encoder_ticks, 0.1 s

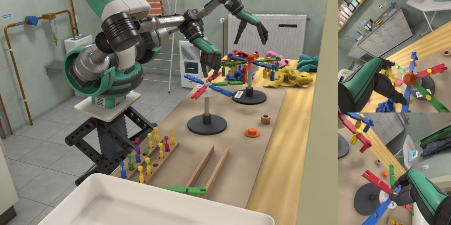R joints 139 20 -103 106 86 -92 80, 477 -19 213, 0 -27 -96, 100 -5 1, 5, tips 15 34 125, 16 63 126, 7 45 63, -10 43 56, -22 42 51. L joints 117 59 -76 100 75 -92 48, 562 274 266, 0 -1 -100, -98 -18 0, 96, tips 15 12 123, 21 -106 124, 4 -106 125, -13 -107 122, -28 -104 102. Torso joints 193. Base. Camera 851 -1135 640, -40 80 -44, 91 42 -7
3635,2274,879,3256,3028,1000,2953,5,15,34,125,16,63,126,7,45,63,-10,43,56,-22,42,51,3383,2723,1180,3184,2900,1004,2593,96,15,12,123,21,-106,124,4,-106,125,-13,-107,122,-28,-104,102,193,0,0,2048

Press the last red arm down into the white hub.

3634,2272,896,3230,3066,983,2922,12,15,28,125,15,66,126,7,45,68,-10,40,60,-22,41,54,3383,2723,1179,3183,2900,1005,2593,96,15,12,123,21,-106,124,4,-106,125,-13,-107,122,-28,-104,102,193,0,0,2048
